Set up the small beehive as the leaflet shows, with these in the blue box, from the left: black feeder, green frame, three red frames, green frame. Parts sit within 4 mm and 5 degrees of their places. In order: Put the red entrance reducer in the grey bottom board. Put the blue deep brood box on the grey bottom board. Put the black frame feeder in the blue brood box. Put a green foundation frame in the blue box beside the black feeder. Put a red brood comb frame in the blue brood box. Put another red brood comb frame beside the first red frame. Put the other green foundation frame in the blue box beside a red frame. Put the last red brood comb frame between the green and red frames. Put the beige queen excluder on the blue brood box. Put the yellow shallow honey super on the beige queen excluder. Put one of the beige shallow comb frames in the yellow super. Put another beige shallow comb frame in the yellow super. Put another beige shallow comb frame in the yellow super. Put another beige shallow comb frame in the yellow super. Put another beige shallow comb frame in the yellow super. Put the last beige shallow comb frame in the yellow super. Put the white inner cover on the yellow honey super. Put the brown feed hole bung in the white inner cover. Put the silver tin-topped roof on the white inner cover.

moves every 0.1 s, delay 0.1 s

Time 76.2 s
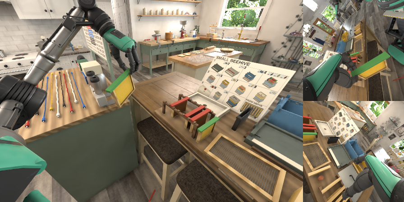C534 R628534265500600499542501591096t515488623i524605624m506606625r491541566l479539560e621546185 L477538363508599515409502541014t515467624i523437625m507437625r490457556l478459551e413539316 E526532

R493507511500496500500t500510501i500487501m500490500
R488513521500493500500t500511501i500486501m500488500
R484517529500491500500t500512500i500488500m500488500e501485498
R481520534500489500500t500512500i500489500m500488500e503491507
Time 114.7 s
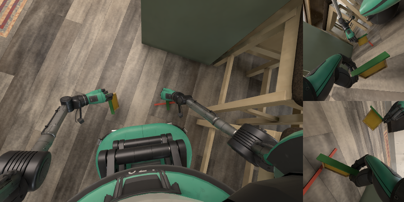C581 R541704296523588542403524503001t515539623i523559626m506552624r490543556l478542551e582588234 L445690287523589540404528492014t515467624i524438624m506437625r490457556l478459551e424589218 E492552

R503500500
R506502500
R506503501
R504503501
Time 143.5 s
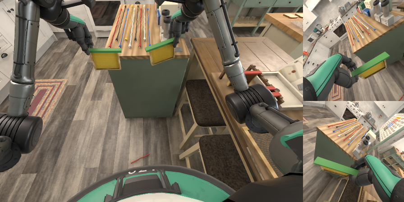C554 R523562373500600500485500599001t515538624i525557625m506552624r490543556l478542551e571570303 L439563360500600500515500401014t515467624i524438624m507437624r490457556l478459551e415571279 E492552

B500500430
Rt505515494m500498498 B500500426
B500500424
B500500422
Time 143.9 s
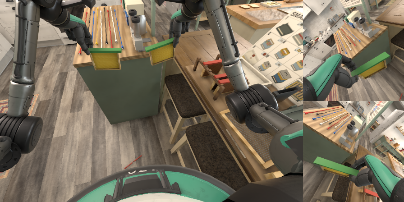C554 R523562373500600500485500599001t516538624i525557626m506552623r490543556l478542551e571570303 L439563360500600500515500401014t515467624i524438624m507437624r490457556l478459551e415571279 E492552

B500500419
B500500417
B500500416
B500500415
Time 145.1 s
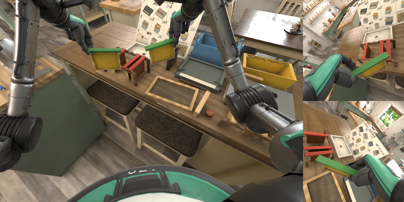C554 R523562373500600500485500599001t516538624i524558625m506552624r490543556l478542551e571570303 L439563360500600500515500401014t515467624i524438624m506437624r490457556l478459551e415571279 E492552

B500500421
B500500423
B500500426
B500500429
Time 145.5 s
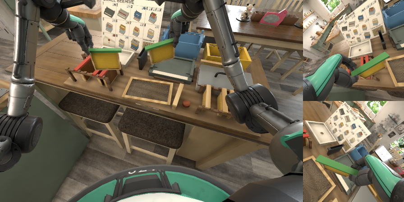C554 R523562373500600500485500599001t516539624i524558625m506552624r490543556l478542551e571570303 L439563360500600500515500401014t515467624i524438624m506437624r490457556l478459551e415571279 E492552

B500500432
B500500435
B500500439
B500500443
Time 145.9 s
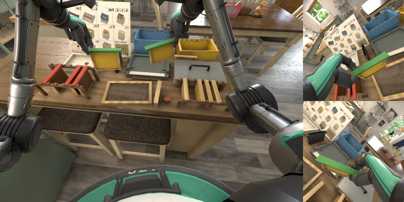C554 R523562373500600500485500599001t516539624i524558625m506552624r490543556l478542551e571570303 L439563360500600500515500401014t515467624i524438624m506437624r490457556l478459551e415571279 E492552

B500500448
B500500452
B500500457
B500500462
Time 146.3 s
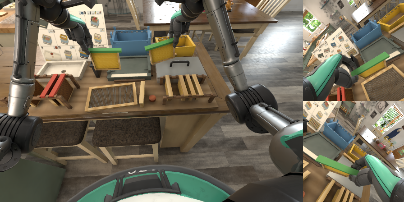C554 R523562373500600500485500599001t516539624i524558625m506552624r490543556l478542551e571570303 L439563360500600500515500401014t515467624i524438624m506437624r490457556l478459551e415571279 E492552

B500500466
B500500471
B500500477
B500500483
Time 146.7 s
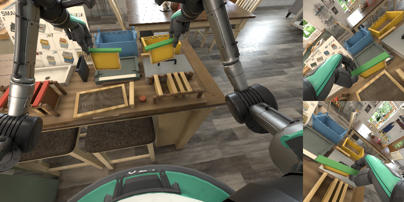C554 R523562373500600500485500599001t516539624i524558625m506552624r490543556l478542551e571570303 L439563360500600500515500401014t515467624i524438624m506437624r490457556l478459551e415571279 E492552

B500500488
B500500493
hold
hold
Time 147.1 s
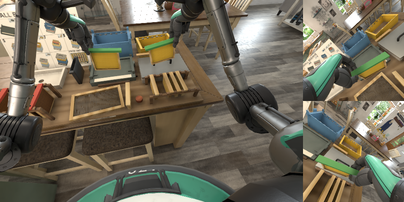C554 R523562373500600500485500599001t516539624i524558625m506552624r490543556l478542551e571570303 L439563360500600500515500401014t515467624i524438624m506437624r490457556l478459551e415571279 E492552

hold
E500493
E500472
Rt503516494m500501501 E500444
E500426
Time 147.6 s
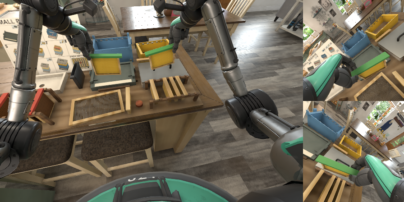C548 R523563372500600500486500599001t516539624i524558625m506552624r490543556l478542551e571572301 L439564359500600500515500401014t515467624i524438624m506437624r490457556l478459551e415573278 E492546

E500429
E500453
hold
hold
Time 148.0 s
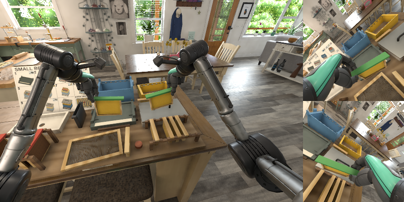C534 R524568369500600500486500599001t515539624i524558625m506552624r490543556l478542551e571576298 L439569356500600500514500401014t515467624i524438624m506437624r490457556l478459551e415577275 E492533

hold
hold
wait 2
R503506507498501502500 L497505507500499499500
R507512516495502504500 L493512516501498498500
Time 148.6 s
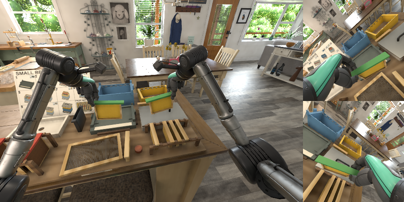C534 R524568369500600500486500599001t515539624i524558625m506552624r490543556l478542551e571577298 L439569357500600500514500401014t515467624i524438624m506437624r490457556l478459551e415578275 E492532

R509518523493503505500 L490517523501498498500
R510520526493504506500 L489520526501497497500
R511521526493504506500 L488521526502497497500
R510521523493504506500 L489521523502497497500
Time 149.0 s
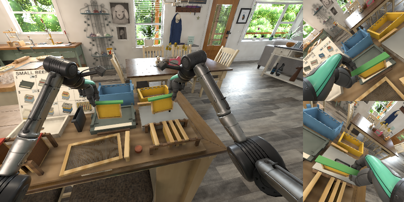C534 R527577379491599489490510599001t515539624i524558625m506552624r490543556l478542551e569575300 L435577366504600500518500402014t515467624i524438624m506437624r490457556l478459551e417578275 E492532

R506521516496503504500 L491521517
R504520509499501502500 L495521510501498499500
R502521503 L498522504
R501521501 L499521501
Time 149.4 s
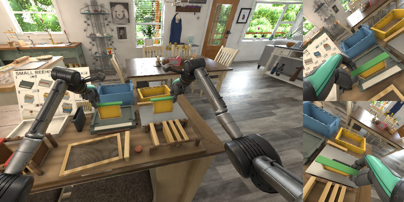C534 R529586385486598483492516598001t515539624i524558625m506552624r490543556l478542551e568576299 L431587373506600502521500402014t515467624i524438624m506437624r490457556l478459551e418580275 E492532

R500518500 L500518500
R500513500 L500514500
R500507499 L500508499
R501502499 Lt502477491i498514494m499509497
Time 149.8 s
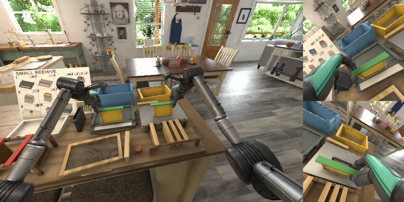C534 R529593385486598484492515599001t515539624i524558625m506552624r490543556l478542551e568578298 L431594373506600502521501402014t515467624i524438624m506437624r490457556l478459551e418582273 E492532

hold
R500499500
hold
hold
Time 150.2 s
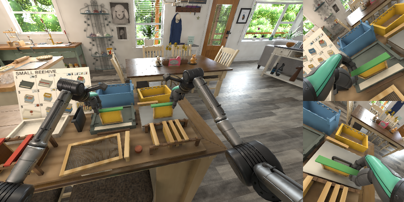C534 R529593385486598484492515599001t515539624i524558625m506552624r490543556l478542551e568578298 L431594373506600502521501402014t514467624i524438624m506437625r490457556l478459551e418582273 E492532

R500502500500500501500 L501501500500500501500
R501504500 L502502500500500502500
R501504499 L503502500500500503500
R501503499 L503502500
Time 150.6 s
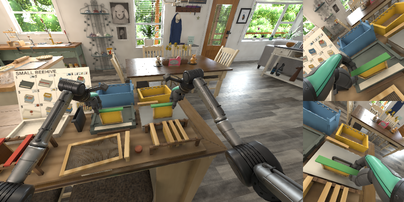C534 R529594385485598484492515599001t515539624i524558625m506552624r490543556l478542551e569579297 L432595373504600502521501402014t514467624i524438624m506437625r490457556l478459551e418582273 E492532

L501502500
L500502499
L500501499
hold
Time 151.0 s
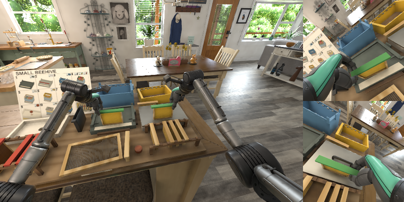C534 R530595385485598484492515599001t515539624i524558625m506552624r490543556l478542551e569579297 L432596373503600502521502402014t514467624i524438624m506437625r490457556l478459551e418583272 E492532

hold
hold
Lt504477491i498514495m500511496
R500499499
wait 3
Rt501508497i498493497 Lt502488497i498507498m500505498
Rt501500500i500499500 Lt499500500i500501500m500501500
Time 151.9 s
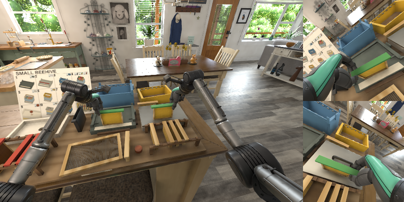C534 R530595385485598484492515599001t515539624i524558626m506552624r490543556l478542551e569579297 L432596373503600502521502402014t514467624i524438624m507437625r490457556l478459551e418583272 E492532

Rt500499500i500501500m500501500 Lt500501500i500499500m500499500
Rt500498500i500501500m500502500 Lt500501500i501498500m500498500
Rt500498500i500502500m500503500 L500500499500500501500t500501500i500497500m500497500
Rt500497500i500502500m500504501 Lt500502500i500497500m500497500
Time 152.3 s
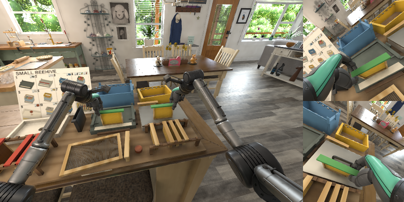C534 R530595385485598484492515599005t515536624i524561626m506553624r490543556l478542551e569579297 L432596373502600502521502402019t514470624i524436624m507435625r490457556l478459551e418583272 E492532

Rt500492500i500508499m500513501r500499504l500498502 Lt501507500i500494500m500495500r500502503l500501501
Rt500487500i500514499m500521501l500499503 Lr500501503l501503503
Rt500486500i500518498m500525500r500498507l501498505 Li500497501r500502507l501502505
Ri499515498m501521499l500499503 Ll501501503
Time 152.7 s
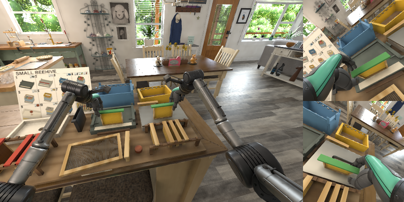C534 R530595385485598484492515599034t515525625i524574625m506572625r490542560l478541554e569579297 L432596373502600502521502402031t514476624i524430625m507430625r490459560l479461554e418583272 E492532

Ri498510499m501513499r499500503 Li499500501r500500504l500500502
Rr500500502l500500502 Lr500500502l500500502
Rt500499500i499500501m501501501r500500502 Lr500500502
Ri499497501m501498501
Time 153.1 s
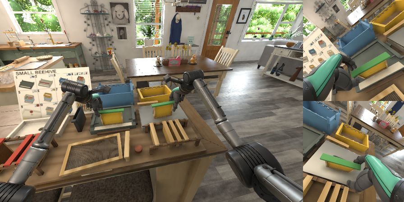C534 R530595385485598484492515599050t515520624i523584624m506584624r490541564l478540557e569579297 L432596373502600502521502402031t514476624i524430626m507430625r490459564l478461557e418583272 E492532

Ri499496501m501496501r500500502l500500502 Ll501500502
Ri499495500m501495501r500499501 Lr500501501
Ri499495500m501494501
Ri500495500m501494501 Ll500500501
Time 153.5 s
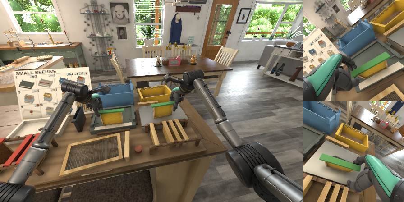C534 R530595385485598484492515599045t515519624i523579625m506580625r490540566l478540559e569579297 L432596373502600502521502402031t514476624i523430626m507430625r490460566l479461559e418583272 E492532

Rm501494500l501499501
Ri500498500m501495500
Rm501496500
hold
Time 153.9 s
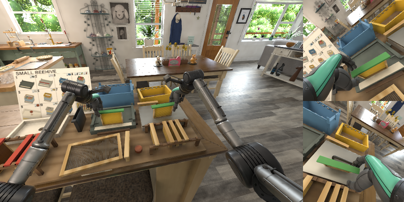C534 R530595385485598484492515599040t515519624i523575625m507573625r490540566l479539560e569579297 L432596373502600502521502402031t514476624i523430626m507430625r490460566l479461560e418583272 E492532

Rm500501500
Ri500499501m499502500
hold
Ri500499500
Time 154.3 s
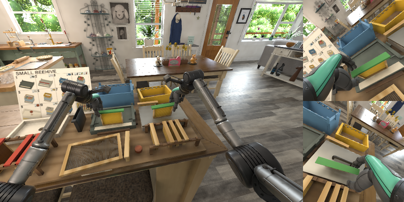C534 R530595385485598484492515599040t515520624i523575626m506574625r490540566l479539560e569579297 L432596373502600502521502402031t514476624i523430626m507430625r490460566l479461560e418583272 E492532

hold
hold
hold
hold
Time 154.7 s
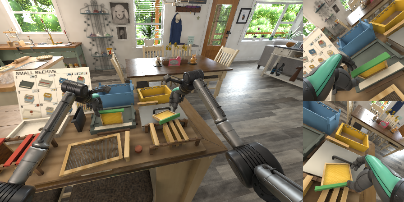C534 R530595385485598484492515599040t515520624i523574625m506574625r490540566l479539560e569579297 L432596373502600502521502402031t514476624i523430626m507430625r490460566l479461560e418583272 E492532

hold
hold
hold
R500493500 L500490500
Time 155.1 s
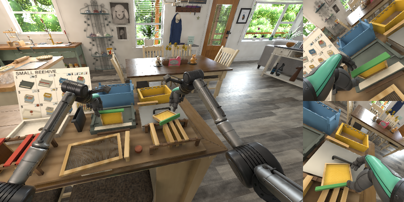C534 R530595385485598484492515599040t515520624i523574625m506574625r490540566l479539560e569579297 L432596373502600502521502402031t514476624i523430626m507430625r490460566l479461560e418583272 E492532

R500487500 L501480500
R500486500 L501473497
R500489499 L501469493
L502464489
